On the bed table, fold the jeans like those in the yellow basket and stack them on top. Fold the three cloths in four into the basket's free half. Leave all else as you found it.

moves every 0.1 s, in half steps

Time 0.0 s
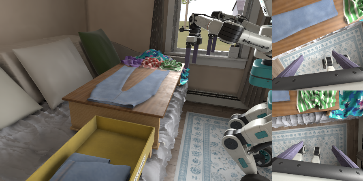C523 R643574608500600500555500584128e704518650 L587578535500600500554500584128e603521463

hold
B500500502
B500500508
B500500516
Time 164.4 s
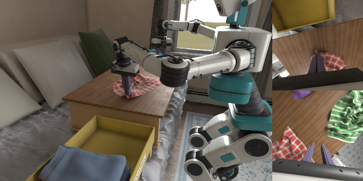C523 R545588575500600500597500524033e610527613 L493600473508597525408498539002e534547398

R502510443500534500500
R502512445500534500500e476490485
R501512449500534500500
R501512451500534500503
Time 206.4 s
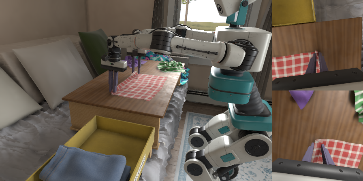C523 R503604575499600500595501469040e578534585 L471604490493600502405493531023e527529434

R500490502 L500490500
R500482502 L500480500500500498500
R500470502 L502470502
R500456502 L502456500498500498500
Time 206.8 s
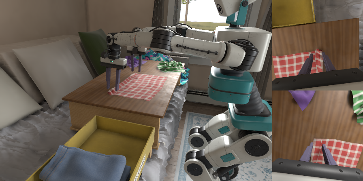C523 R503600575499600500595501469040e578532585 L471600490494600502405493531040e527527434

R500452502 L502450500498500498500
R500468502 L500466502
hold
hold
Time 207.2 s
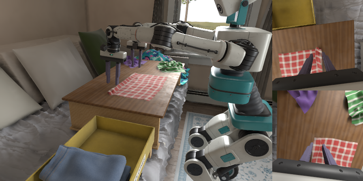C523 R503593576499600500595501469040e578529585 L471593490495600502405494531040e528524436

hold
R523502494e520488526 L520502493498502498500e503488484
R547502488 L541504489499504496500
R557500488 L547502488499506496500
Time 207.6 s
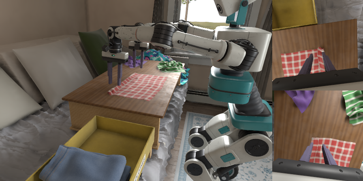C523 R508594575499600501595502469040e582527590 L476593489496600501406496533040e528523432

R555502488498500498500 L547504488499506494500
R555504488 L545504488499506494500
R553502488 L543502488499506496500
R534500494 L528502493
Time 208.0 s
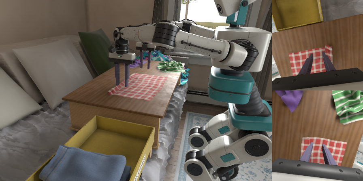C523 R520594572499600500595501469040e591525599 L486594486499600500407499537040e529521424

R511500498 L509502498
hold
hold
R500516498 L506516503498498498500
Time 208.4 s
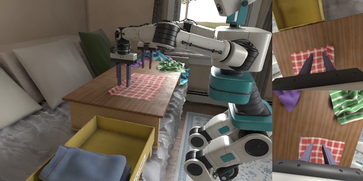C523 R521594572499600500595501469040e591525600 L487594486500600500407500537040e529521424

R501532496 L509532504498494498500
R501538496 L507538503500494500500e498508502
R501536496 L507536503500494500500
R503536496 L509534504500494500500
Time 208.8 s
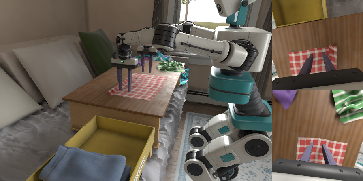C523 R521602571500600500595500469040e591529600 L489602487501600500406501533040e528524425

R503536496498500498500 L509534504500494500500
R500520498 L506522501
R500506498
R500500500
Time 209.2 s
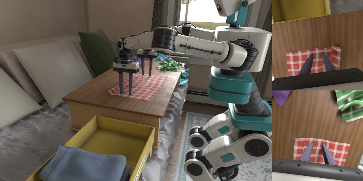C523 R522607570501600499595499469040e590531600 L490607487501600500405501531040e528526425

hold
hold
R500502500 L500502500
R500506500 L500506500
R500508500 L500508500
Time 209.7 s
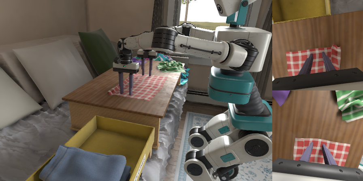C523 R522607570501600499595499469040e590531600 L490607487501600500405501531040e528526425

R500508500 L500506500
R500510500 L500506500
L500508500
hold
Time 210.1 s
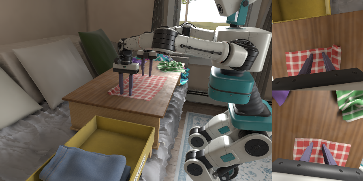C523 R522608570500600500595500469040e590531600 L490608487500600500405500531040e528526425

R500508500500498500495 L500510500500500498495
hold
hold
hold
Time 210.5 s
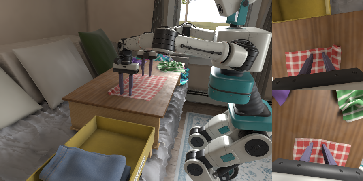C523 R522608570500600500595500470040e590531600 L490608487500600500405500531040e528526424

hold
R502510500
hold
R500508500
hold
hold
hold
R500510500
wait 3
R502508500
hold
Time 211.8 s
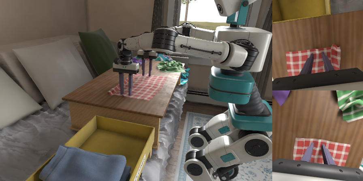C523 R522608570500600500595500470035e590531600 L490608488500600500405500531035e528526424

hold
R500510500
hold
hold
hold
R500508500
L502512498
hold
R500510500 L500510498
hold
hold
hold
L502512498
R500508500
hold
R500510500 L500510498
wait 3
R500508500 L502512498
hold
hold
R500510500 L500510498
hold
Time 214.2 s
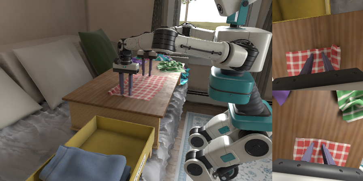C523 R522608570500600500595500470035e590531600 L490608488500600500405500531035e528526424

hold
L502512498
hold
R500508500
hold
R500510500 L500510498
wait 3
R500508500500500498495 L502512498498500500495
hold
R500510500
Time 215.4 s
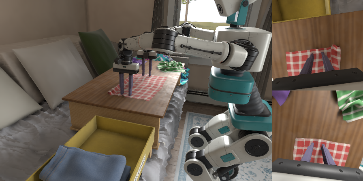C523 R522608570500600500595500470032e590531599 L490608488500600500405500531034e528526424

R502510500498500500500 L500510498
R502510500498500500495 L500510498500500498494
hold
R502508500500500498495 L500512498498500498495
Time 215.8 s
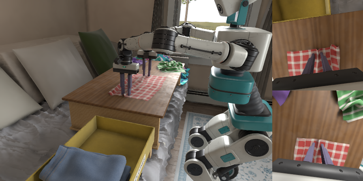C523 R522608570500600500595500470025e590532600 L490608488500600500405500531025e528526424

hold
R500508500500500500497 L502510498
hold
R502510500498500498497 L502510498500500500495
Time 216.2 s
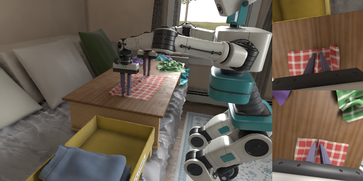C523 R522608570500600500595500470018e590531600 L490608488500600500405500531020e528526425

R502508500
L500510498498500498497
R500508500500500500500 L500510498498500498492
R500508500500500500495 L500510498500500498497
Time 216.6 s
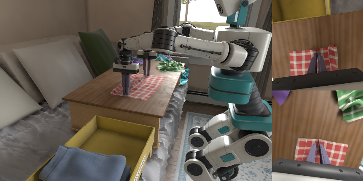C523 R522608570500600500595500470015e590532600 L490608488500600500405500531006e528526425

R502510500
hold
R502508500
hold
R502510500
L500508498
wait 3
R502508500
L500510498
R502510500
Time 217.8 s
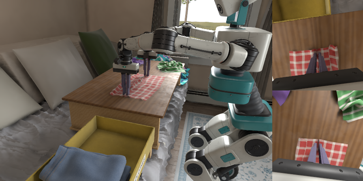C523 R522608570500600500595500470010e590532600 L490608487500600500405500531009e528527424

L500508498
hold
hold
hold
R502508500 L500510498
hold
hold
R502510500 L500508498
hold
hold
hold
hold
hold
L500510498
R502508500
hold
R502510500 L500508498
hold
hold
hold
hold
R502508500
hold
R502510500
hold
hold
hold
L500510498
R502508500
hold
R502510500 L500508498
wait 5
R502508500
R502508500500500498497 L500510498498500500497
R502510500
L500508498
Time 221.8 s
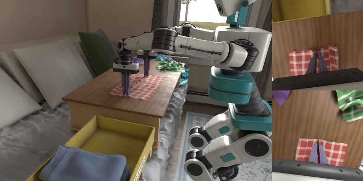C523 R522608570500600500595500470005e590532600 L490608487500600500405500531006e528527424

hold
R502510500498500500495 L500508498500500498495
hold
R502508500
R502508500500500498500
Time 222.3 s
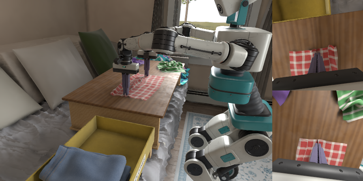C523 R522608570500600500595500469002e590532600 L490608487500600500405500531002e528527424

hold
hold
R500494502500500500500 L500494498500500502500
R500476502502500502500 L500476498499500504500
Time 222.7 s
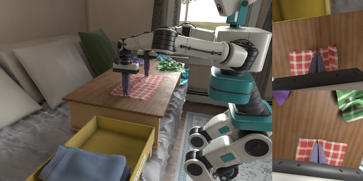C523 R522607570500600500595500469002e590531600 L490607487500600500405500531002e528526424

R498462502501500504500 L500462500501502504500
R498458502501502504500 L500458498501502504500
R495460503501502504500 L500460498501500504500
R495458503501500504500 L500458498501500504500
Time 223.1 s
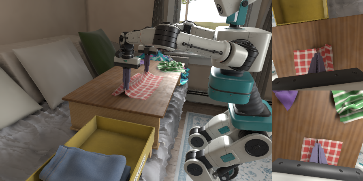C523 R521598571496600501595504469002e592527601 L490599487496600501405496531002e529522421

R498458502501500504500 L500456500501500504500
R496456501501500504500 L500456500501500504500
R495456503503500505500 L498456500501500506500e510472492
R493454503503500507500 L498454500501500506500
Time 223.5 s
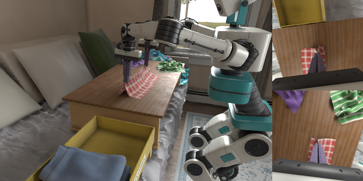C523 R520589571493600502595508469002e593523601 L490589487492600502405492531002e531517419

R495452503503500507500 L500452498501500506500
R495452503501500506500 L500452498503500507500
R494450501501500506500 L498450498503500507500
R493448503503500505500 L500450500501500504500
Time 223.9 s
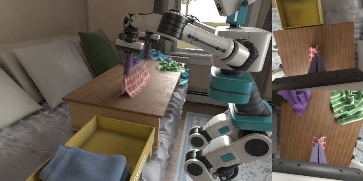C523 R519578572488599503594513469002e595519601 L490578486487599504406487531002e533512417

R493448503503500505500 L500448500501500504500
R491452502503500507500 L500452500501500506500e513474496
R496470501 L500470500
L500490500
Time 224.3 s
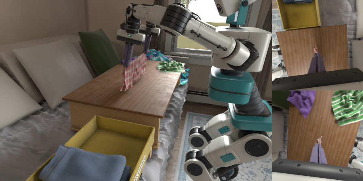C523 R518568572484599505594517469002e595515600 L490568487484599505406483531002e535508417

hold
hold
hold
hold
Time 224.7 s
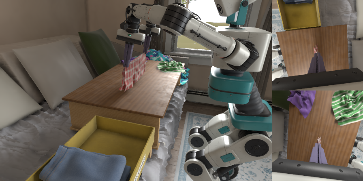C523 R517568572484599505594517469002e595515599 L490568487484599505406483531002e535508417

hold
hold
hold
hold
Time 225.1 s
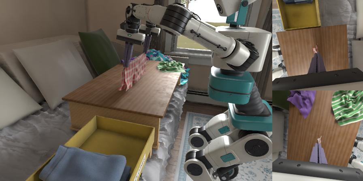C523 R517568572484599505594517469002e595515600 L490568487484599505406483531002e535508417

hold
hold
hold
hold
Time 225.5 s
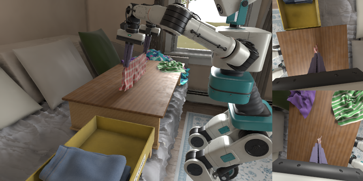C523 R517568572484599505594517469002e595515600 L490568487484599505406483531002e535508417

hold
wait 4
R502510500500500502500 L502510498502500502500
R504520499501500504500 L504520499503500505500
R509526498501500504500 L507526497503500505500
